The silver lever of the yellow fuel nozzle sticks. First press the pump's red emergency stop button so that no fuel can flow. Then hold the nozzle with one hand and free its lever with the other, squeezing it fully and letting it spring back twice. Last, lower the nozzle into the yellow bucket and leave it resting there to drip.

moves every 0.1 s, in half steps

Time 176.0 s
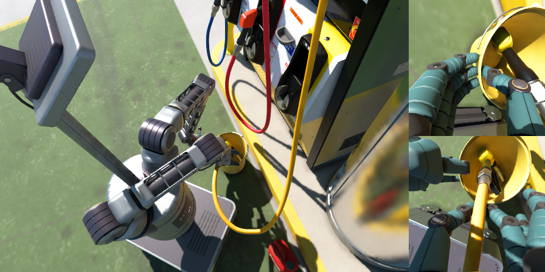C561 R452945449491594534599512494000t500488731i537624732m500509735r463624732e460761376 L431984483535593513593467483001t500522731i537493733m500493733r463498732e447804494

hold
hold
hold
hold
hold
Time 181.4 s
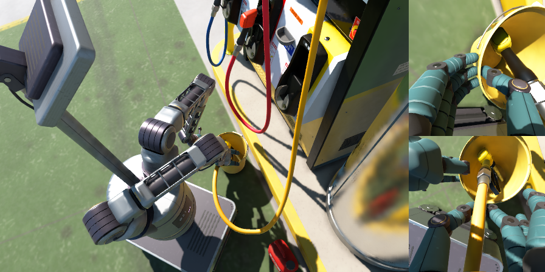C561 R452945449491594534599512494000t500488731i537624732m500509735r463624732e460761376 L431984483535593513593467483000t500522731i537492733m500493734r463498732e447804494

hold
hold
hold
hold
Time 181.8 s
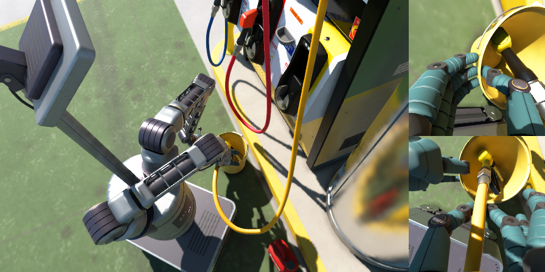C561 R452945449491594534599512494000t500488731i537624732m500509735r463624732e460761376 L431984483535593513593467483000t500522731i537492733m500493734r463498732e447804494

hold
Li500508497r500502500
hold
hold
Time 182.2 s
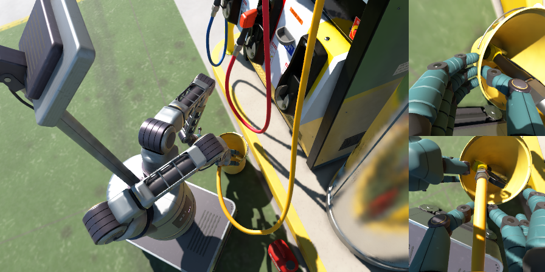C561 R452945449491594534599512494000t500488731i537624732m500509735r463624732e460761376 L431984483535593512593467483000t500522731i537493733m500493734r463498733e447804494

hold
hold
hold
hold
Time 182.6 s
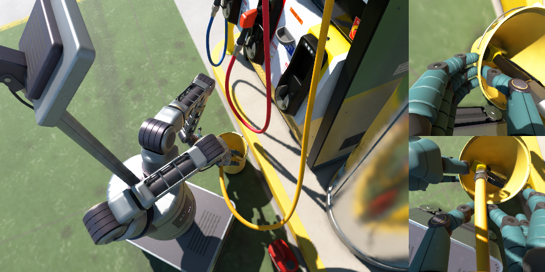C561 R452945449491594534599512494000t500488731i537624732m500509735r463624732e460761375 L431984483535593513593467483000t500522731i537493733m500493734r463498733e447804494

hold
hold
hold
hold
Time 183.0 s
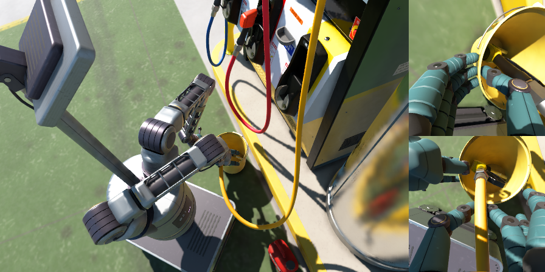C561 R452945449491594534599512494000t500488731i537624732m500509735r463624732e460761375 L431984483535593513593467483000t500522731i537493733m500493734r463498733e447804494

hold
hold
Lr500503499
hold
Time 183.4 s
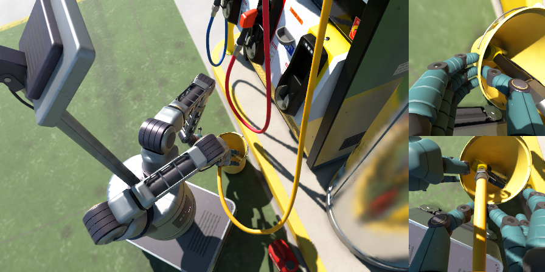C561 R452945449491594534599512494000t500488731i537624732m500509735r463624732e460761375 L431984483535593513593467483000t500522731i537493733m500493734r463498733e447804494

hold
hold
hold
hold
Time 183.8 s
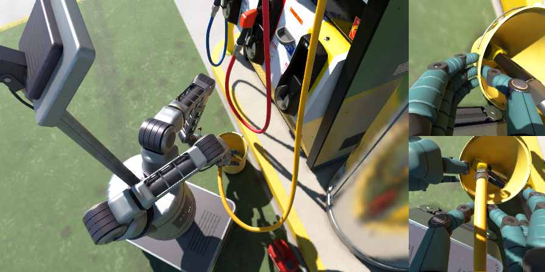C561 R452945449491594534599512494000t500488731i537624732m500509735r463624732e460761375 L431984483535593513593467483000t500522731i537493733m500493734r463498733e447804494

hold
hold
hold
hold
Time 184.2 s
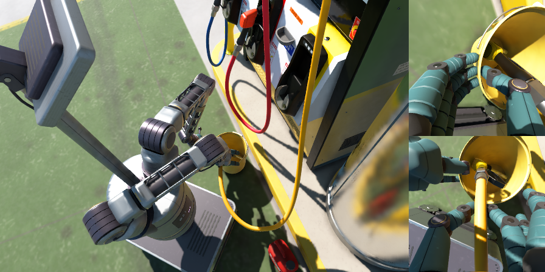C561 R452945449491594534599512494000t500488731i537624732m500509735r463624732e460761375 L431984483535593513593467483000t500522731i537493733m500493734r463498733e447804494

hold
hold
hold
hold
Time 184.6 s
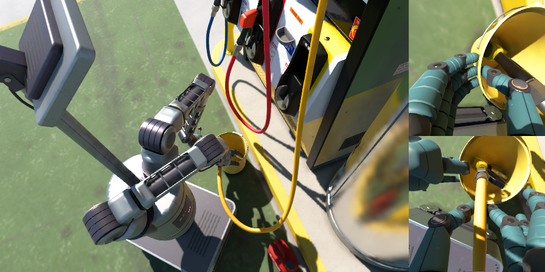C561 R452945449491594534599512494000t500488731i537624732m500509735r463624732e460761375 L431984483535593513593467483000t500522731i537493733m500493734r463498733e447804494

hold
hold
hold
hold
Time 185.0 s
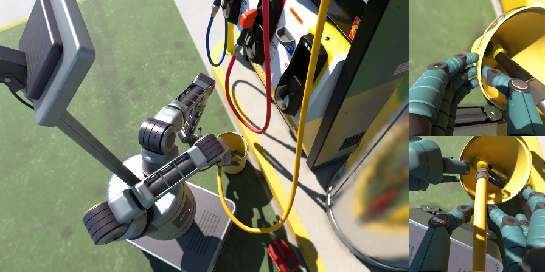C561 R452945449491594534599512494000t500488731i537624732m500509735r463624732e460761375 L431984483535593513593467483000t500522731i537493733m500493734r463498733e447804494

hold
hold
hold
hold
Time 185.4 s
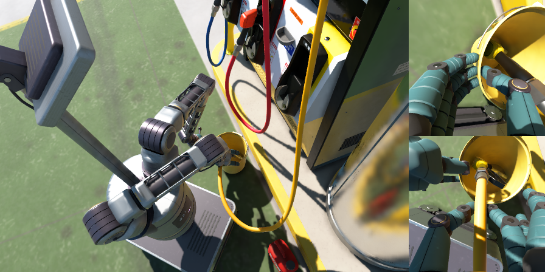C561 R452945449491594534599512494000t500488731i537624732m500509735r463624732e460761375 L431984483535593513593467483000t500522731i537493733m500493734r463498733e447804494

hold
hold
hold
hold
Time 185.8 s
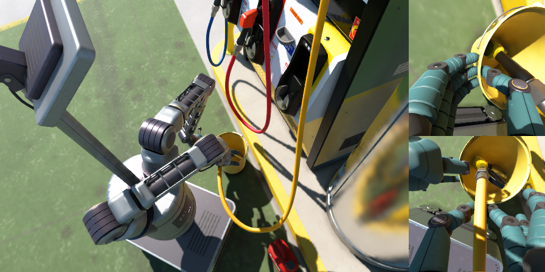C561 R452945449491594534599512494000t500488731i537624732m500509735r463624732e460761375 L431984483535593513593467483000t500522731i537493733m500493734r463498733e447804494

hold
Lm500503499r500504498
hold
hold
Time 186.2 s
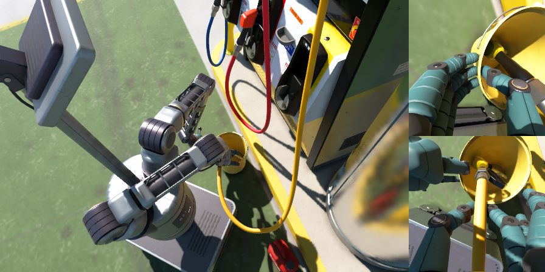C561 R452945449491594534599512494000t500488731i537624732m500509735r463624732e460761375 L431984483535593513593467483001t500522731i537493733m500493734r463498733e447804494

hold
hold
hold
hold
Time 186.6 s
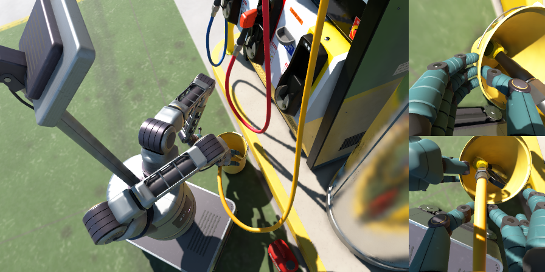C561 R452945449491594534599512494000t500488731i537624732m500509735r463624732e460761375 L431984483535593513593467483001t500522731i537493733m500493734r463498733e447804494

hold
hold
hold
hold
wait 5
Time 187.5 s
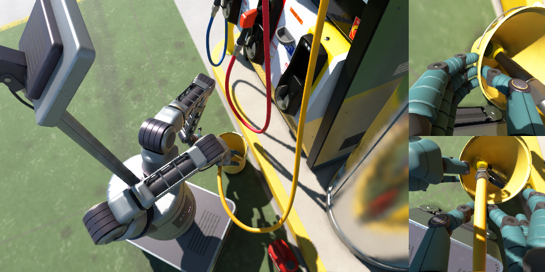C561 R452945449491594534599512494000t500488731i537624732m500509735r463624732e460761376 L431984483535593513593467483001t500522731i537493733m500493734r463498733e447804494

hold
hold
hold
hold
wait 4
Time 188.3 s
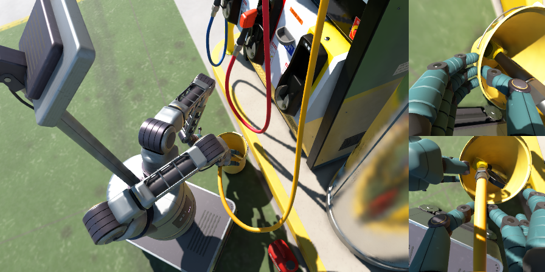C561 R452945449491594534599512494000t500488731i537624732m500509735r463624732e460761376 L431984483535593513593467483001t500522731i537493733m500493734r463498733e447804494

hold
hold
hold
hold
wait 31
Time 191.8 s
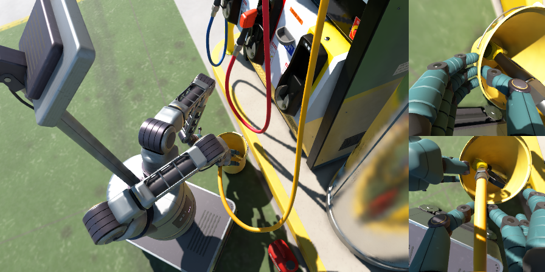C561 R452945449491594534599512494000t500488731i537624732m500509735r463624732e460761375 L431984483535593513593467483001t500522731i537493733m500493734r463498733e447804494

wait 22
Li500507496m500502499
hold
hold
hold
hold
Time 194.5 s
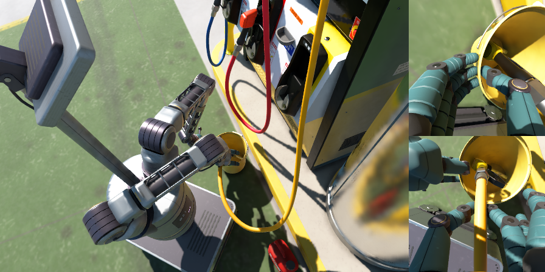C561 R452945449491594534599512494000t500488731i537624732m500509735r463624732e460761375 L431984483535593513593467483001t500522731i537492733m500493734r463498733e447804494

hold
hold
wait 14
Li500507497r500505497
hold
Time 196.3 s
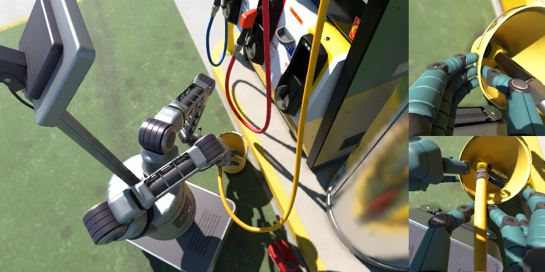C561 R452945449491594534599512494000t500488731i537624732m500509735r463624732e460761375 L431984483535593513593467483001t500522731i537492733m500493734r463498733e447804494

hold
hold
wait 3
R499494493
R499496484
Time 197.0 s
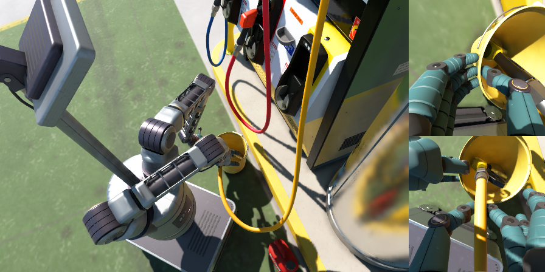C561 R452946448491594534599512494000t500488731i537624732m500509735r463624732e461761375 L431984483535593513593467483001t500522731i537492733m500493734r463498732e447804494

R497502474
R497506470
R493508470
R491510473
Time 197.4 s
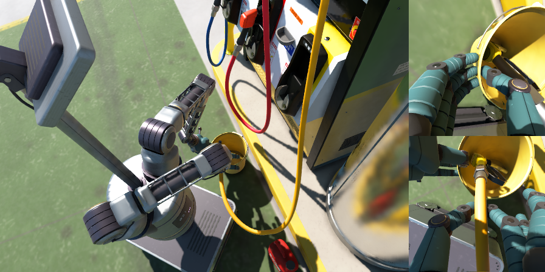C561 R452949442491594534599512494000t500488731i537624732m500509735r463624732e466766367 L431984483535593513593467483001t500522731i537492733m500493734r463498732e447804494

R489510481
R488510488
R488512492
R487516491
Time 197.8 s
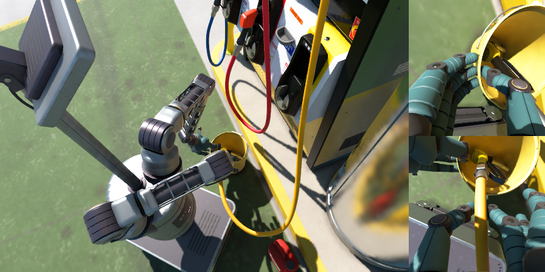C561 R450953440491594534599512494000t500488731i537624732m500509735r463624732e468771362 L431984483535593513593467483001t500521731i537491733m500492734r463499732e447804494

R486518493e505538480
R486518493e506536474
R485518490e503534481
R485522490e499534484
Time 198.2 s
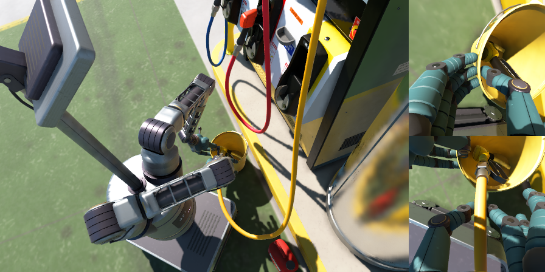C561 R449957438491594534599511494000t500488731i537624732m500509735r463624732e469778357 L431984484535593513593467483001t500521731i537490734m500492734r463499732e447804494

R481530488e495538491
R482530487e495538491 Li500510496r500503499
R485528486e495536487
R487524485e495530493
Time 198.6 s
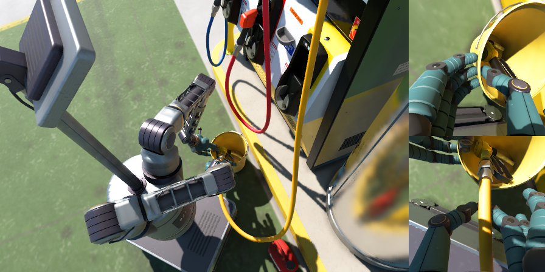C561 R445964435491593534599512494000t500488731i537624732m500509735r463624732e469785353 L432984483535593513593467483001t500522731i537490733m500492734r463500732e448804494

R490518488
R493512492 L496498503
hold
L497498501500504500500
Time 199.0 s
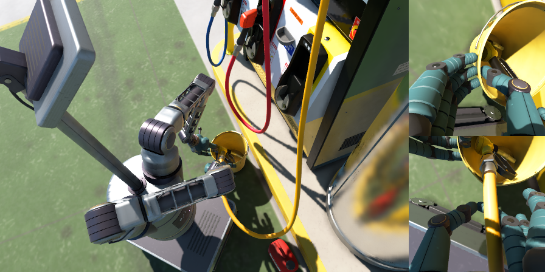C561 R445966434491593534599512494000t500488731i537624732m500509735r463624732e469788352 L432984483535593513593467483001t500522731i537490733m500492734r463501731e447804494

hold
Lr500501500
L495498502
hold
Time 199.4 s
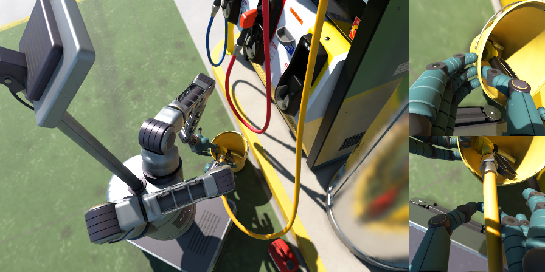C561 R445966434491593534599512494000t500488731i537624732m500509735r463624732e469788352 L432984483535593512593467483002t500522732i537490733m500492734r463501732e448804494

R498498499
hold
hold
hold
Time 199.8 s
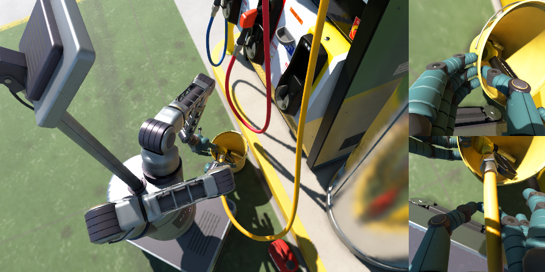C561 R445967434491594534599511494000t500488731i537624732m500509735r463624732e469789352 L432984483535593512593467483002t500522732i537490733m500493734r463501732e447804494

hold
hold
hold
hold
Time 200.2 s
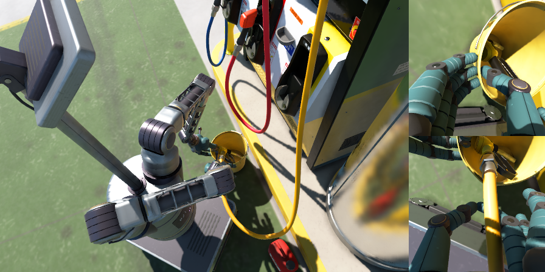C561 R445967434491594534599512494000t500488731i537624732m500509735r463624732e469788352 L432984483535593512593467483002t500522732i537490733m500492734r463501732e447804494

hold
hold
hold
hold
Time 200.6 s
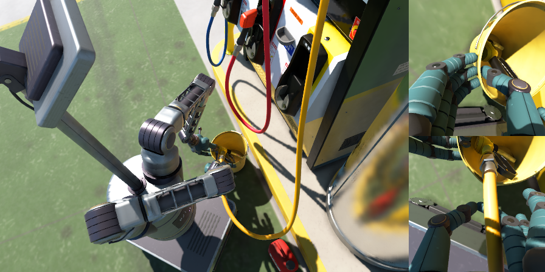C561 R445967434491594534599512494000t500488731i537624732m500509735r463624732e469788352 L432984483535593512593467483002t500522732i537490733m500493734r463501732e447804494

hold
hold
Lt500487494i500510496r500499500
hold
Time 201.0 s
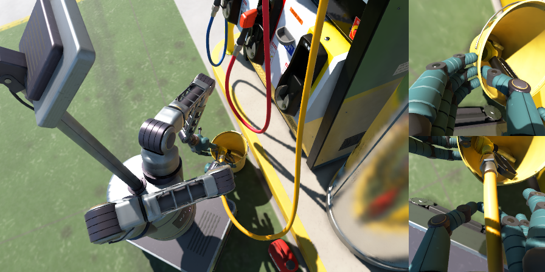C561 R445967434491594534599511494000t500488731i537624732m500509735r463624732e469788352 L432984483535593512593467483002t500522732i537490733m500493734r463500732e447804494

hold
Lr500501500
hold
hold
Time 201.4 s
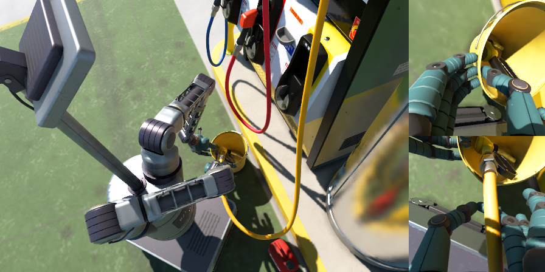C561 R445967434491594534599512494000t500488731i537624732m500509735r463624732e469788352 L432984483535593512593467483002t500522731i537491733m500493734r463500732e447804494

hold
hold
hold
hold
hold
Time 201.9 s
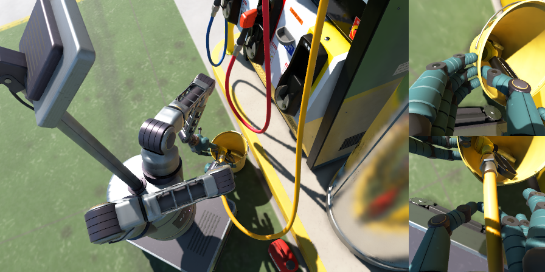C561 R445967434491594534599512494000t500488731i537624732m500509735r463624732e469788352 L432984483535593512593467483002t500522731i537491733m500493734r463500732e447804494

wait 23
Lt500486494i500511496r500499501
hold
Li500510496m500502500r500501499
hold
hold
hold
hold
hold
Lr500500501
hold
hold
hold
hold
hold
hold
hold
hold
hold
hold
hold
hold
hold
hold
hold
hold
hold
hold
hold
hold
hold
R496496498 L496498503500506500500
R492496498 L497498505500508500500
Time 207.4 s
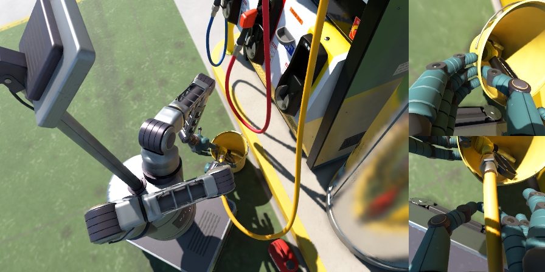C561 R444966434491593534599512494000t500488731i537624732m500509735r463624732e469788352 L432984483535593512593467483001t500522731i537491733m500493734r463500733e447804494

R487496500 L499498511500510500500
R480498499 L497498514500514500500
R477498497 L499498520501518498500
R474496498 L498498521503518499500
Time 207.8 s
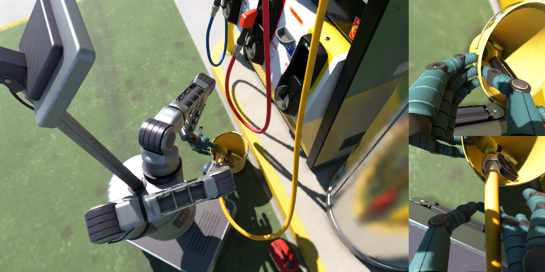C561 R441966434491594534599512495000t500488731i537624732m500509735r463624732e469790350 L432984485536593509591467476001t500522731i537491733m500493734r463500733e448804494

R474496498 L499498524502518501500
R471496499 L503498526502520501500
R471498499e495508502 L505498527502520501500
R473498500e493500514 L503498526502518501500
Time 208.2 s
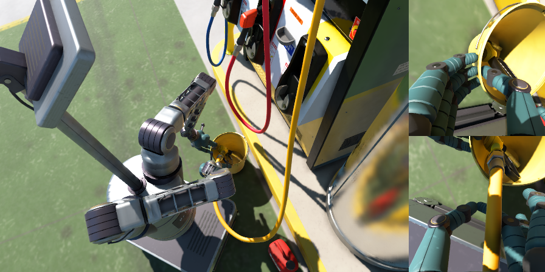C561 R436966434491594534599511494000t500488731i537624732m500509735r463624732e469792349 L433984489537593505588467465001t500522731i537491733m500493734r463500733e449803494

R476496499e494500513 L505500522501516498500
R479496498e495498515 L505500516501516498500
R485496499e496498513 L505498513503512499500
R489498499e495500511 L505498509503510499500
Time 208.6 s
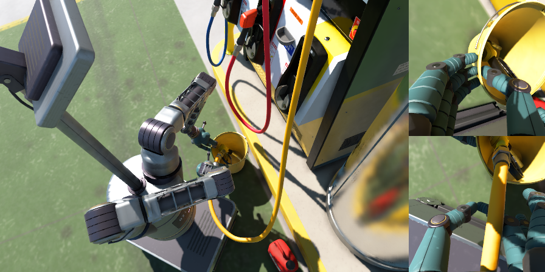C561 R431966434491594534599511494000t500488731i537624732m500509735r463624732e468791351 L434984492537593502585467458002t500522731i537491733m500493734r463500733e449802494

Re497500505
hold
hold
hold
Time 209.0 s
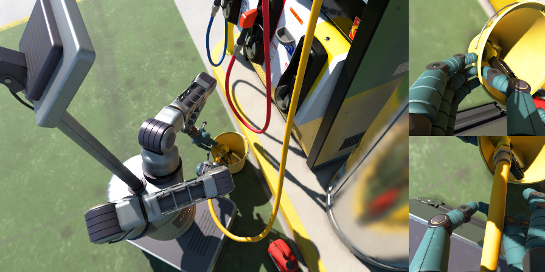C561 R431966434491594534599512494000t500488731i537624732m500509735r463624732e468791352 L434984492537593502584467457002t500522731i537490733m500493734r463500733e449802494

L501500503
Lm500503498r500500499
hold
L501498503500504500500
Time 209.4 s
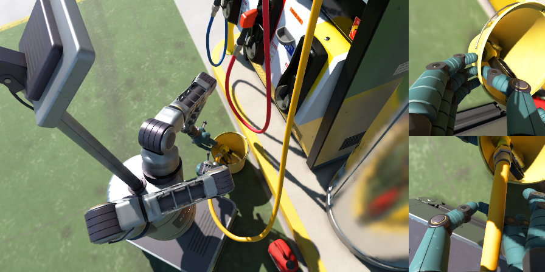C561 R431966434491594534599512495000t500488731i537624732m500509735r463624732e468791352 L434984492537593502584467457002t500522731i537491733m500492734r463500732e449802494

hold
hold
hold
hold
hold
Li500511496r500499501
hold
Lt500487494i500510496r500502499
hold
hold
Lr500500501
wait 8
R503494499 Lt500492497i500506498m500502500
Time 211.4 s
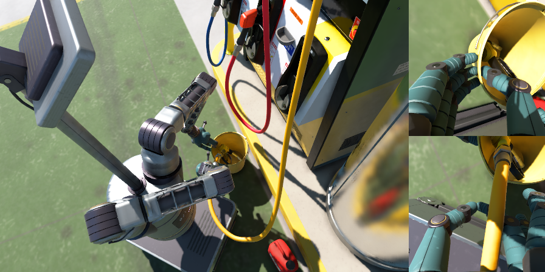C561 R431966434491594534599512495000t500488731i537624732m500509735r463624732e468791352 L434984492537593502584467457002t500522731i537491733m500492734r463499733e450802494

R505492498 Lt500499500i500501500m500501500
R507492499 L502498501t500501500i500499500m500499500r500499500
R507492499 Lt500501500i500498500m500498500r500498500
L505498498t500501499i500498500m500497500r500497500
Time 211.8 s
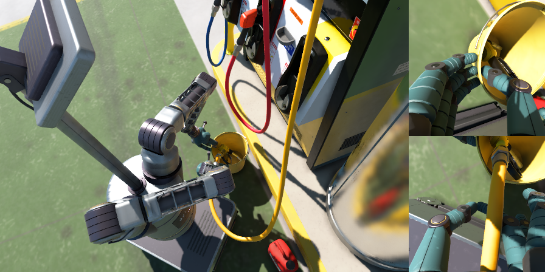C561 R432965434491594534599511494000t500488731i537624732m500509735r463624732e468790351 L434984492537593501584467456005t500524732i537489733m500491734r463498733e450802494

R504494500 L507496499t500502499i500497500m500497500r500496500
Rt500516492i500495502m500472484r500495502 L507496499t500506500i500491501m500491500r500490501
Rt500519491i500492503m500467482r500492503 Lt500505500i500489501m500489500r500484501
R498496499t500521490i500496502m500464480r500496502 Lt500502500i500489501r500485501
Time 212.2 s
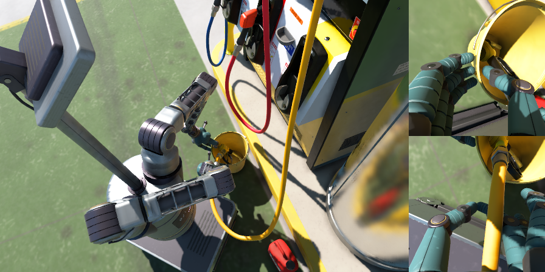C561 R433965434491594534599511494000t500488731i537620734m500509735r463620734e469789352 L435984492537593501584467456017t500529731i537481734m500484734r463489734e450802494

Ri500501500r500501500 Lt500499500i500492501r500489501
Ri500504499r500504498 Lt500497501i500495501
Ri500504499r500504498 Lt500496501
Ri500503499 Li500500501
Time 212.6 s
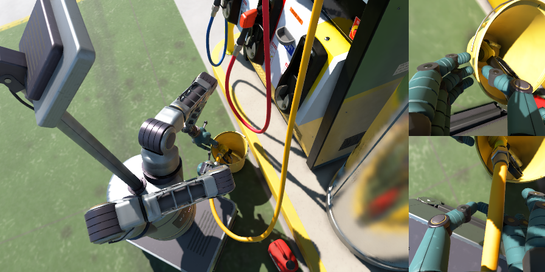C561 R433965434491593534599512495000t500488731i537623733m500509735r463622733e469789352 L435984492537593501583467456019t500526732i537473735m500479734r463478735e450802494

Li500502500
L500498500i500503500
Rr500501500 Li500504499
hold
Li500504499
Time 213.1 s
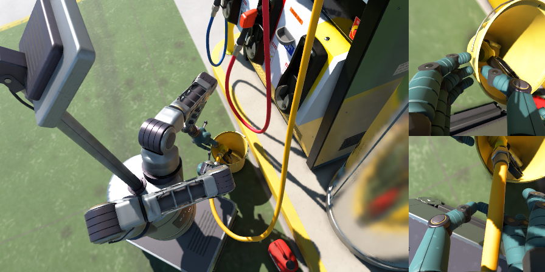C561 R433965434491593534599512495000t500488731i537623733m500509735r463624732e469789352 L435984492537593501583467456018t500525732i537474735m500479734r463478735e450802494

Li500505499
hold
Li500506499
Li500506499
Li500506498
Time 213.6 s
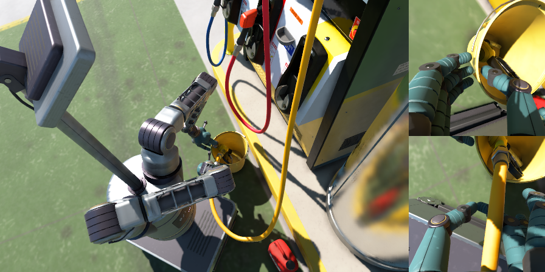C561 R433965434491593534599512495000t500488731i537624733m500509735r463624732e469789352 L435984492537593501584467456018t500525732i537476735m500479734r463478735e450802494

Li500507498
hold
Li500507498
Li500507498
hold
Li500508498
hold
Li500508497
hold
hold
L504496497
Li500507497
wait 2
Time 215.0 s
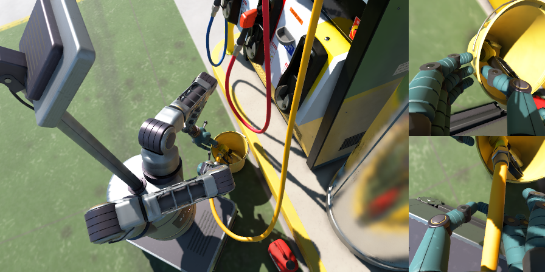C561 R433965434491593534599512495000t500488731i537624733m500509735r463624732e469789352 L435984492537593501584467456018t500525732i537479734m500479734r463478735e450802494

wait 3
Li500506498
hold
Li500505498m500498500r500499500
Lt500506499i500498498m500493500r500493500
Lt500509500i500494499m500491501r500491500
Lt500508500i500493499
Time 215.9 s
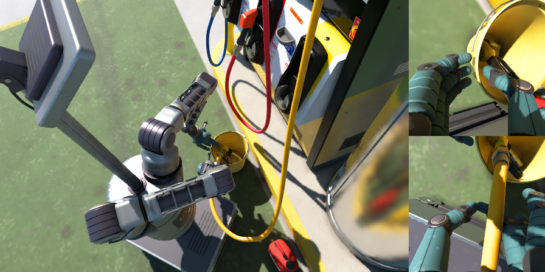C561 R433965434490594534599512495000t500488731i537624733m500509735r463624732e468789352 L435984492537593501584467456028t500529732i537476733m500473734r463473734e450802494

Li500494500m500496500
Li500495500
Li500497501
R498496499 Li500498501
